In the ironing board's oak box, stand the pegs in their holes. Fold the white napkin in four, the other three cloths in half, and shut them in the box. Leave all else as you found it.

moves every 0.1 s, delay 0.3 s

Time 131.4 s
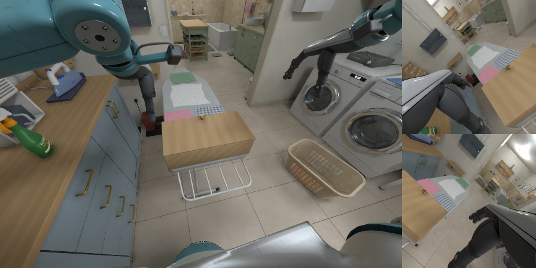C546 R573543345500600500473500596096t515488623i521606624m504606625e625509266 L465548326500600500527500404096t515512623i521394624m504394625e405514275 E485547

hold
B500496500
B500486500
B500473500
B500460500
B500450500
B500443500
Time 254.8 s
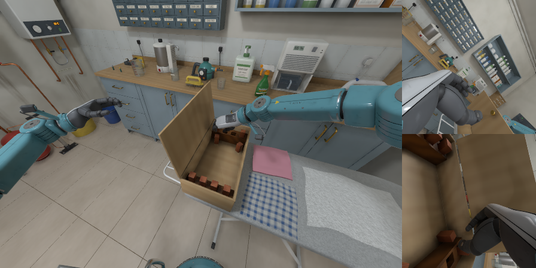C542 R521600366491586550400491497014t515527624i515567626m506543574e585527293 L422558349598487488488500401047t515484624i521422626m504422625e378573259 E506543

hold
hold
hold
hold
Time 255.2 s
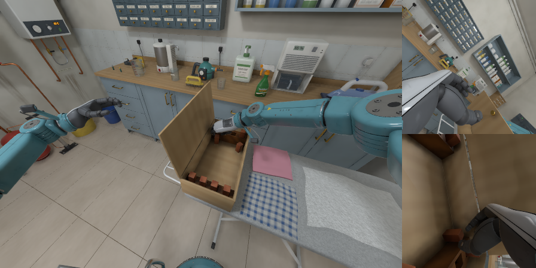C542 R519607368491586549400492496014t515527624i515567626m506543574e582533295 L422558349598487488488500401047t515484624i521422626m504422625e378573259 E506543

R500501501
R500503501
R499505501
R499506501
R499507500
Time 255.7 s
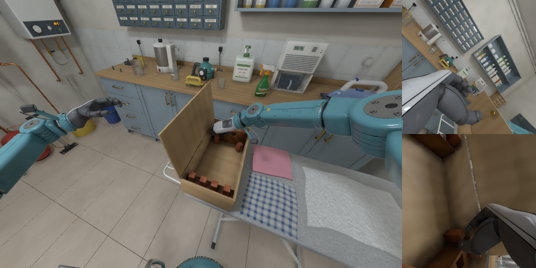C542 R519608368491586550400492496014t515527624i515567626m506543574e581534295 L422558349598487488488500401047t515484624i521422626m504422625e378573259 E506543

R500507500
R500505501
hold
R500501500
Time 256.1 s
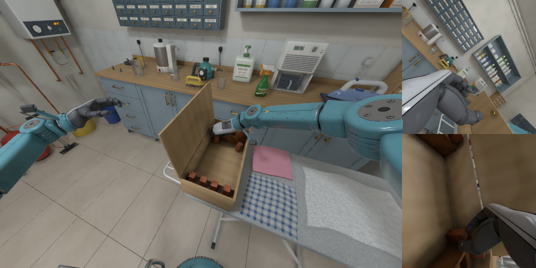C542 R519611368491586549400492496014t515527624i515567626m506543574e581536295 L422558349598487488488500401047t515484624i521422626m504422625e378573259 E506543

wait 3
Rt500504500i500495500
hold
Rt500504500i500494500
Rt500499500i500498500
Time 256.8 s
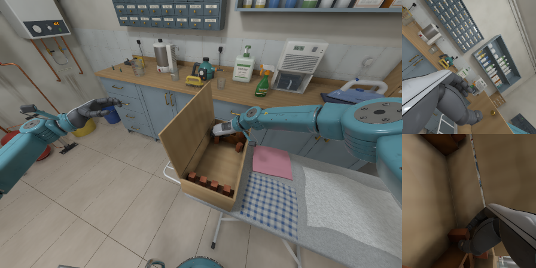C542 R519612368491586550400492496014t515527624i515567626m506543574e580537295 L422558349598487488488500401047t515484624i521422626m504422625e378573259 E506543

Rt501503499i501495498
Rt501508498i501492497m500500497
Rt501511497i501490497
Rt501511497m500500497
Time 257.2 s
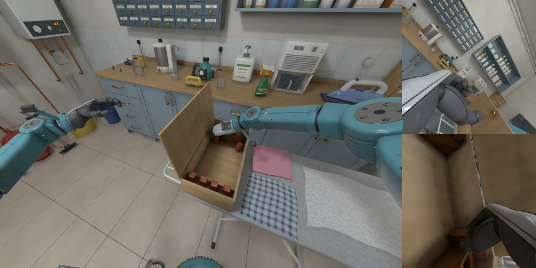C542 R519612368491586550400492496010t515528624i515563626m506543574e580537295 L422558349598487488488500401047t515484624i521422626m504422625e378573259 E506543

Rm500500497
Rm500500497
Rm500500497
hold
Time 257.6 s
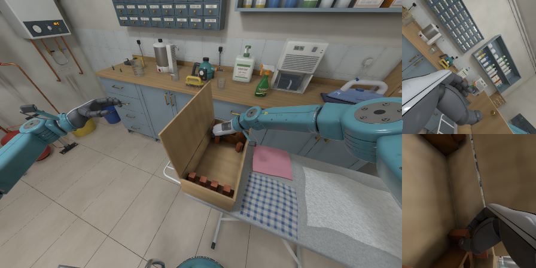C542 R519612368491586550400492496008t515530624i515562625m506543571e580537295 L422558349598487488488500401047t515484624i521422626m504422625e378573259 E506543

Rm500500497
R500498500
R500495500
R500490500m500500497
R500483500
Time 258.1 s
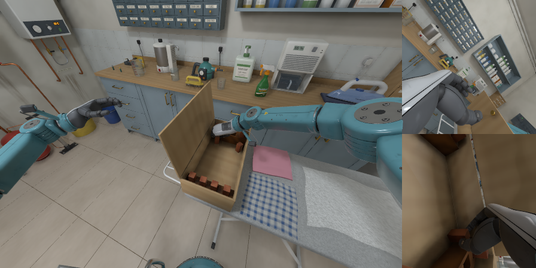C542 R519612368491586550400492496008t515530624i515562625m506544566e580537295 L422558349598487488488500401047t515484624i521422626m504422625e378573259 E506543

R500478500
R500477500m500501499
R501478500500501500500
R503480500500502500500
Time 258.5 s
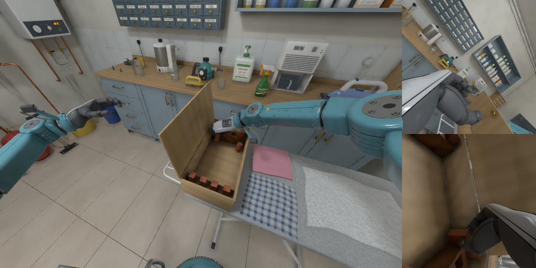C542 R519606368491586550400492496008t515530624i515562625m507544563e581534295 L422558349598487488488500401047t515484624i521422626m504422625e378573259 E506543

R508484501500505500500
R513490502500509500500
R516494505500512500500
R516497508500513500500
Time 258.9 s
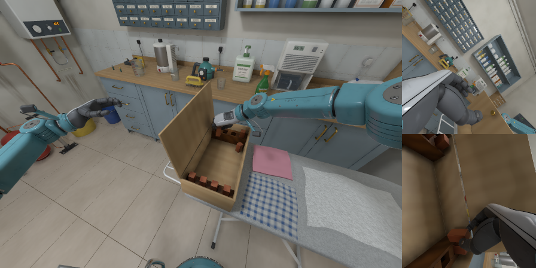C542 R521597369493586550400492500008t515530624i515562625m507545563e583525293 L422558349598487488488500401047t515484624i521422626m504422625e378573259 E506543

R514499511500512500500
R510501512500510500500
R507503511500508500500
R504504507
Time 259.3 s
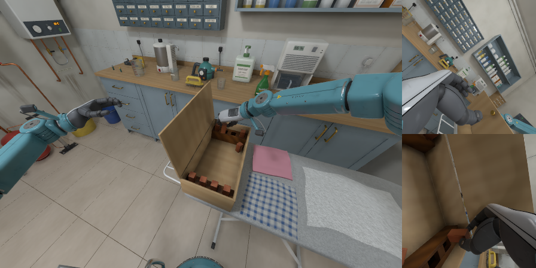C542 R527595372502586551402492517008t515530624i515562625m507545563e583520292 L422558349598487488488500401047t515484624i521422626m504422625e378573259 E506543

R501504503500502500500
hold
hold
hold
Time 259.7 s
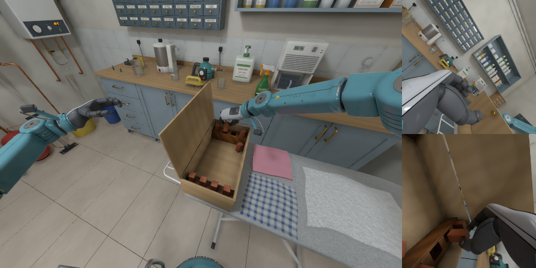C542 R530596375506586550403492524008t515530624i515562625m507545563e581520293 L422558349598487488488500401047t515484624i521422626m504422625e378573259 E506543

R500502501501501499500
R499504501501503498500
R498505501501503498500
R498505500502503499500
R500505500
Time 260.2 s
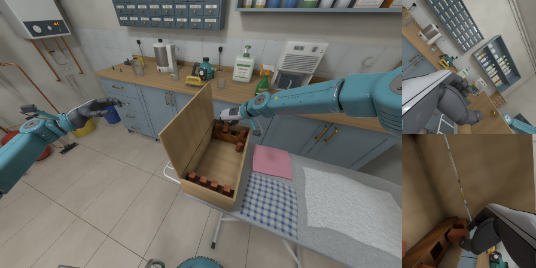C542 R530597375507586551404493526008t515530624i515562625m507545563e581521293 L422558349598487488488500401047t515484624i521422626m504422625e378573259 E506543

R500505500
R500504500
R500504500
R500504500
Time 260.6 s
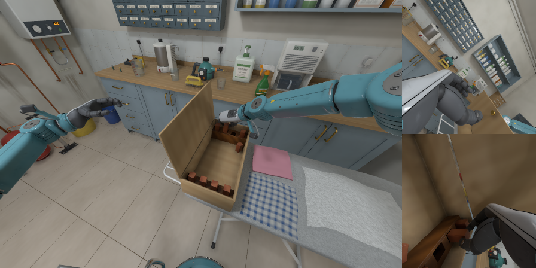C542 R529599375510585552405494529008t515530624i515562625m507545563e579520294 L422558349598487488488500401047t515484624i521422626m504422625e378573259 E506543

R500504500
R500504500
R500504500
R500503500
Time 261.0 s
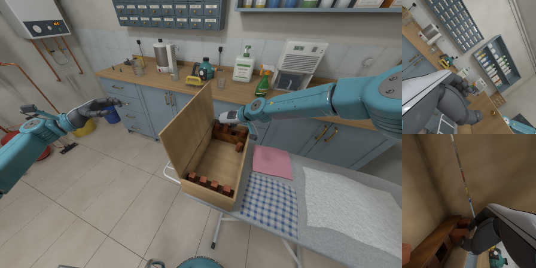C542 R529601375510585552405494529008t515530624i515562625m507545563e579522294 L422558349598487488488500401047t515484624i521422626m504422625e378573259 E506543

Rt500510497
hold
hold
Rt500505499i501495499
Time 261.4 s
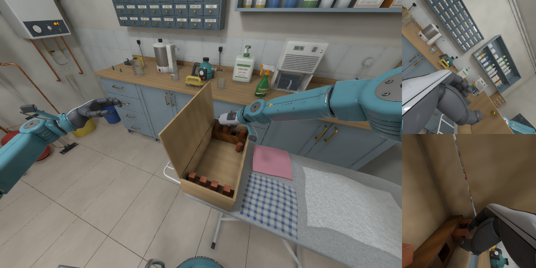C542 R529602375510585552405494529008t515530624i515562625m507545563e579523294 L422558349598487488488500401047t515484624i521422626m504422625e378573259 E506543

Rt501500500i500499500
Rt501499500i500501500
Rt501498500i500501500
Ri500502500
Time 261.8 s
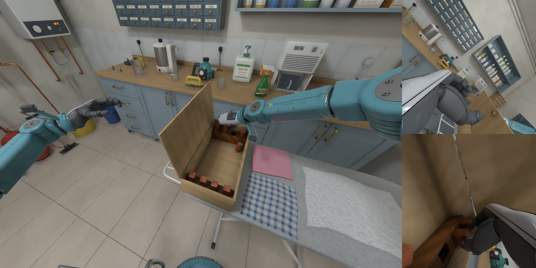C542 R529602375510585552405494529009t515530624i515563625m507545563e579523294 L422558349598487488488500401047t515484624i521422626m504422625e378573259 E506543

Rt500499500
hold
Ri500501500m500499505
Rm500499504
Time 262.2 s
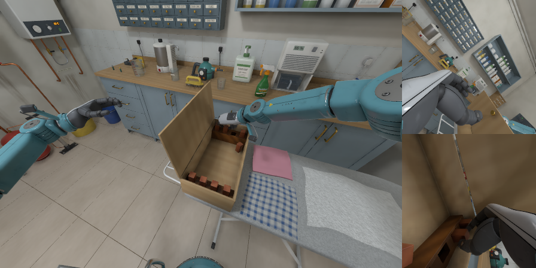C542 R529602375510585552405494529012t515528624i515565626m507545563e579523294 L422558349598487488488500401047t515484624i521422626m504422625e378573259 E506543

Ri500501500m500499508
hold
hold
R500497499t500499501i500501500m500500502
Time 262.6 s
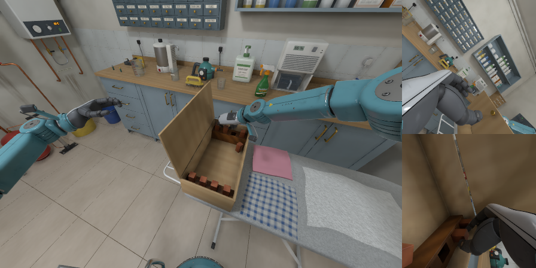C542 R529602375510585552405494529012t515527624i515566626m507543566e579523294 L422558349598487488488500401047t515484624i521422626m504422625e378573259 E506543

R500493497t500498501i500502500m500500502
R500487495500501501500t500498500m500500502
R500485494501503502500
R501488493503506504500m499501501
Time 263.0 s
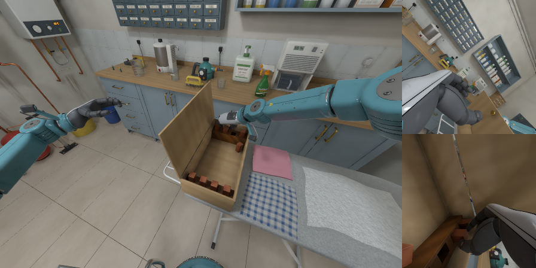C542 R529601375510585552405494529013t515527624i515567626m507543572e579522294 L422558349598487488488500401047t515484624i521422626m504422625e378573259 E506543

R503494491505509507500
R505498491506511509500
R506500491506512509500m500500501
R505500491505513508500
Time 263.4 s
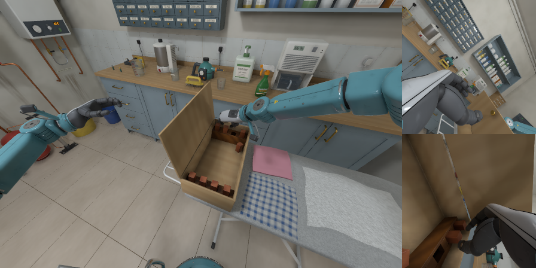C542 R530596372509583555408486537016t515525624i515569626m506544574e583517291 L422559349598487488488500401047t515484624i521422626m504422625e378573259 E506543

R504500491504514507500
R505500491503515506500e509508498
R505500491502516505500e509509498
R506501492500516504500e504508500
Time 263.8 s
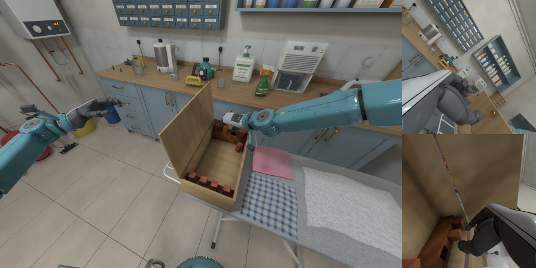C542 R532596368510580559419472552016t515525624i515569626m506543574e589519290 L422558349598487488488500401047t515484624i521422626m504422625e378573259 E506543

R505501492499516503500e501507501
R504500492498517502500e499507502
R504500492496517501500e499507502
R505500492495516499500e496505503
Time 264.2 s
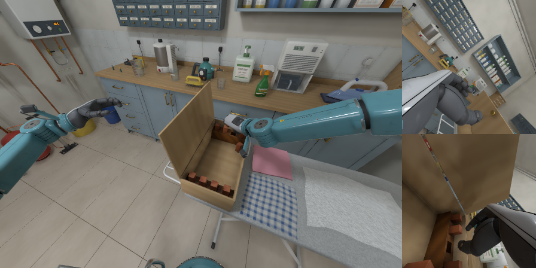C542 R535596365519581556435467569016t515525624i515569626m506543574e592523289 L422559349598487488488500401047t515484624i521422626m504422625e378573259 E506543

R505499492494515499500e495503503
R504499493493514498500
R504500494491514497500
R504500494490513496500
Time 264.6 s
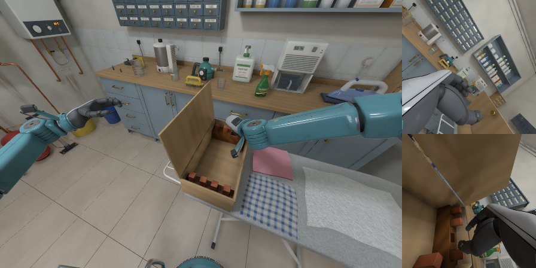C542 R537596361530583546451471583016t515525624i515569626m506543574e591524290 L422559349598487488488500401047t515484624i521422626m504422625e378573259 E506543

R503499494490512496500
R504500494490511496500
R505503495490510496500
R505510497492507496500
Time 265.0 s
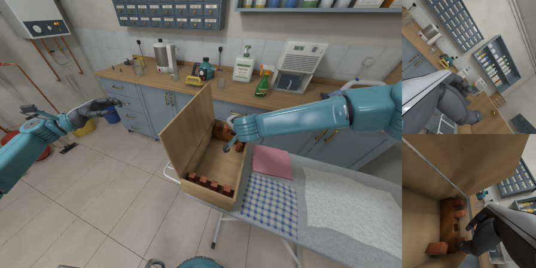C542 R539596357542587526470487594016t515525624i515569626m506543574e585522292 L422559349598487488488500401047t515484624i521422626m504422625e378573259 E506543

R505516498495505498500
R505521499498502499500
R505522500e499511502
R504518501500500500500e498509502
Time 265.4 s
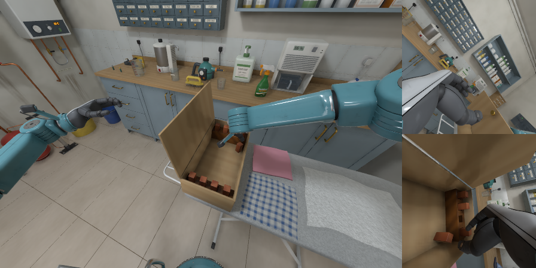C542 R542600355548587510480499598016t515525624i515569626m506543574e580524294 L422559349598487488488500401047t515484624i521422626m504422625e378573259 E506543

R502512501e499506501
R501506500
hold
hold
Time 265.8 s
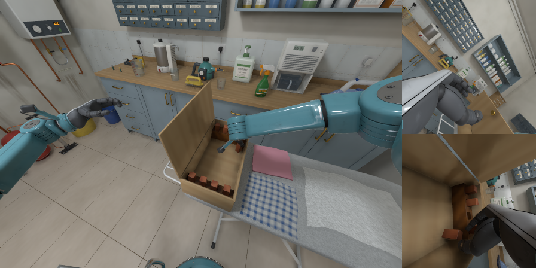C542 R543607355549587510481500598016t515525624i515569626m506543574e580528295 L422559349598487488488500401047t515484624i521422626m504422625e378573259 E506543

R500501500
R500502500
R501504500
R501506500
R500507500
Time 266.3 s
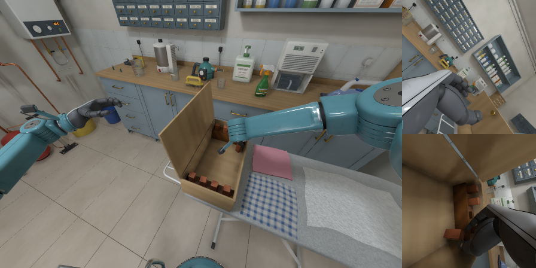C542 R543608355549587510481500598016t515525624i515569626m506543574e580528295 L422559349598487488488500401047t515484624i521422626m504422625e378573259 E506543

R500506500
R500505500
R500503500
hold
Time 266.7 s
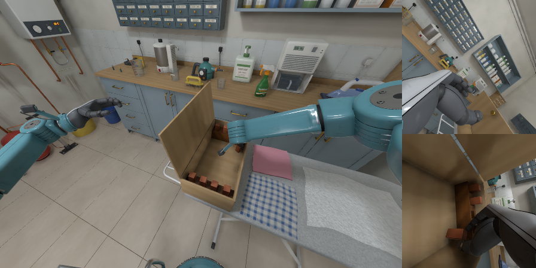C542 R544611355549587510481500598016t515525624i515569626m506543574e579530295 L422559349598487488488500401047t515484624i521422626m504422625e378573259 E506543

hold
Rt500502500i500496499
Rt500504500i500494499
Rt500504500i500494500
Rt500504500
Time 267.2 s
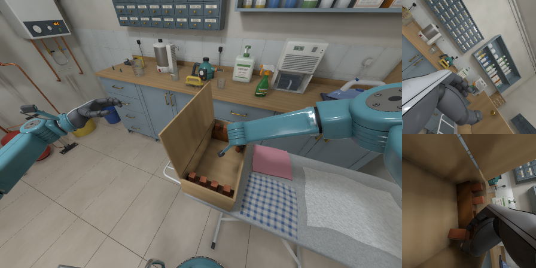C542 R544612355549587510481500598016t515525624i515569626m506543574e579531295 L422559349598487488488500401047t515484624i521422626m504422625e378573259 E506543

Rt499500500i499500500
Rt500504499i500496498m500500499
Rt501507498i501492497m500500497
Rt501510497i502491497
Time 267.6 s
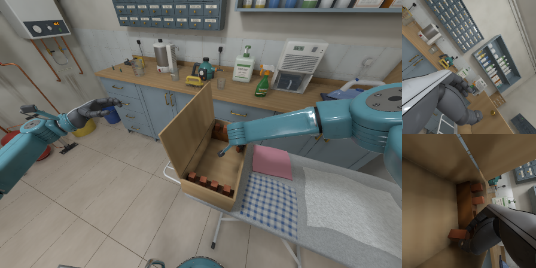C542 R544612355549587510481500598010t515528624i515564626m506543574e579531295 L422559349598487488488500401047t515484624i521422626m504422625e378573259 E506543

Rm500500497
Ri501491498m500500497
Rm500500497
Rt500508498m500500497
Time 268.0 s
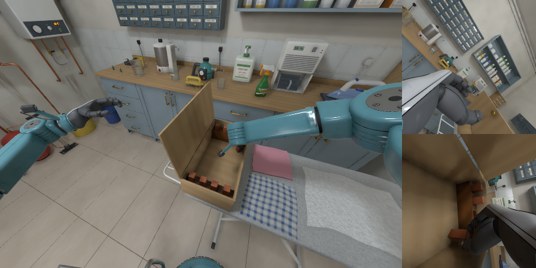C542 R544612355549587510481500598008t515530624i516563625m506544572e579531295 L422559349598487488488500401047t515484624i521422626m504422625e378573259 E506543

hold
Rm500500497
R500497500
R500492500m500500497
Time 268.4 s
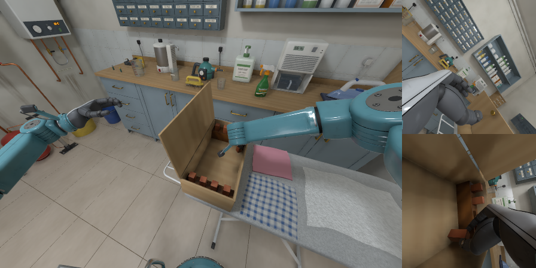C542 R544612355549587510481500598008t516530624i515563625m506544568e579531295 L422559349598487488488500401047t515484624i521422626m504422625e378573259 E506543

R499484500
R499478500m500501497
R499475500e502483497
R499476501500499500500e501483497
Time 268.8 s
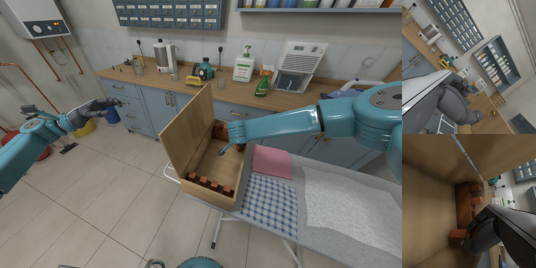C542 R544609355549587510481500598008t516530624i515563625m506544565e580530295 L422559349598487488488500401047t515484624i521422626m504422625e378573259 E506543

R497480502500496500500
R496485503500493500500
R495491505500489500500
R494496507500485500500
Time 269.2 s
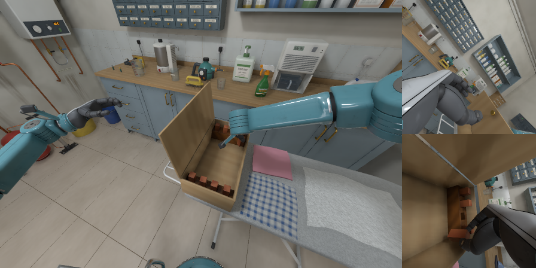C542 R543599356549587511480499598009t515530624i515563625m506545563e581523294 L422559349598487488488500401047t515484624i521422626m504422625e378573259 E506543

R494499507500483500500
R494500507500483500500
R494500507500483500500
R494500507501484500500e506498497
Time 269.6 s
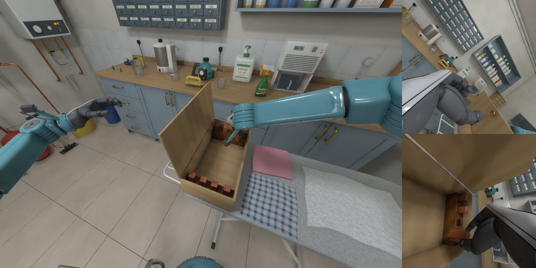C542 R541596358546587519463500593009t515530624i515563625m506545563e583521292 L422559349598487488488500401047t515484624i521422626m504422625e378573259 E506543

R494499508501484500500
R496499509500483501500
R499501512500483501500
R502501515500484500500
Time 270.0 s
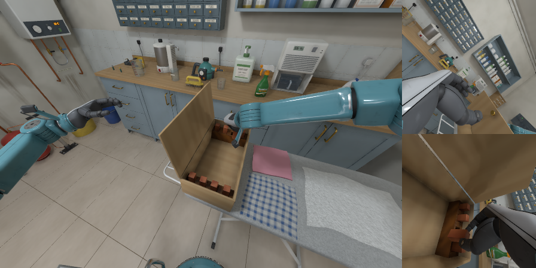C542 R538596362540586530441499581009t515530624i515563625m506545563e587521291 L422559349598487488488500401047t515484624i521422626m504422625e378574259 E506543

R504502516500485500500e506508499
R505502516500486500500e506512500
R505503512501490501500e506510499
R502501507501494501500e503507500
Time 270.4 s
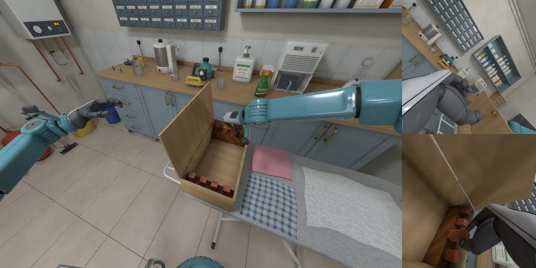C542 R537596368531587540422499562009t515530624i515563625m506545563e589522290 L422559349598487488488500401047t515484624i521422626m504422625e379574259 E506543

R500501502
hold
hold
hold
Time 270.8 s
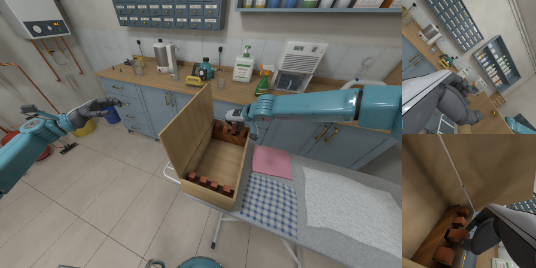C542 R538597372525587543416498554009t515530624i515563625m506545563e591525290 L422559349598487488488500401047t515484624i521422626m504422625e378573259 E506543

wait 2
R501502499
R502503498501499501500
R502503498501498501500
R502503498501498501500
R500503499
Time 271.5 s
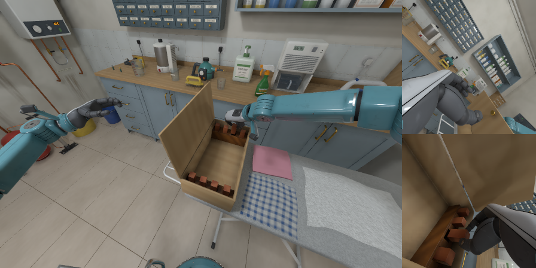C542 R538597372526587543416498554009t515530624i515563625m506545563e591526290 L422559349598487488488500401047t515484624i521422626m504422625e378573259 E506543

R500504500
R500504501
R500504500t499508498i502490497
R500504500
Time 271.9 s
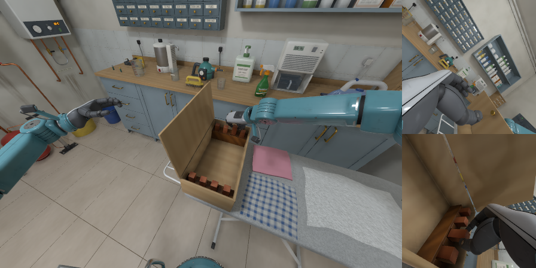C542 R539599371523586545415496552009t515530624i515563625m506545563e593527290 L422559349598487488488500401047t515484624i521422626m504422625e378573259 E506543

R500504500
R500504500
R500504500
hold
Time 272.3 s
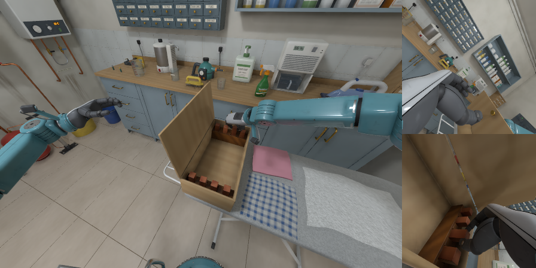C542 R539601371523586545415496552009t515530624i516563625m506545563e593529290 L422559349598487488488500401047t515484624i521422626m504422625e378573259 E506543

hold
hold
Rt500504499i500495498
Rt500501500i500499500
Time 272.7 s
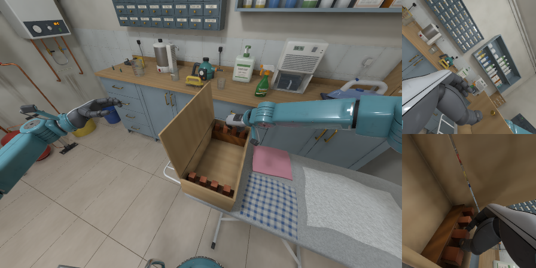C542 R539602371523586545415496552009t515530624i516563625m506545563e593529290 L422559349598487488488500401047t515484624i521422626m504422625e378573259 E506543

Rt500499500i500501500
Rt500499500i500501500
hold
hold
hold
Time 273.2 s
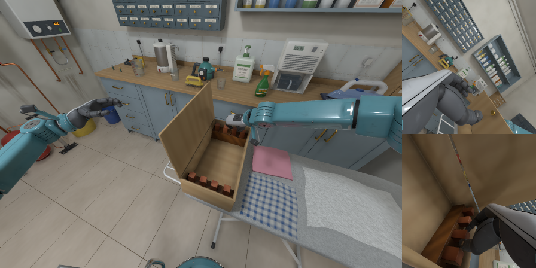C542 R539602371523586545415496552011t515529624i516564625m506545563e593529290 L422559349598487488488500401047t515484624i521422626m504422625e378573259 E506543

R499496499
R499491497
R499483494
R500477491
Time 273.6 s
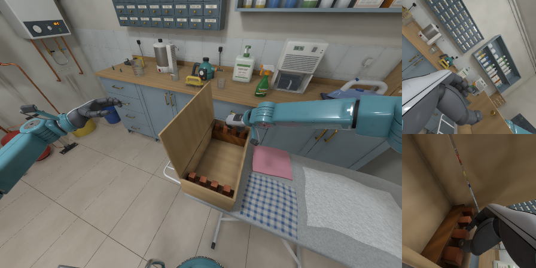C542 R539602371523586545415496552012t514528624i515565625m506545563e593529290 L422559349598487488488500401047t515484624i521422626m504422625e378573259 E506543

R502474486
R503475483499500501500
R506477480498501501500i500501500m500499504e514481486
R508481478497502502500t501499500i500502500e514483486
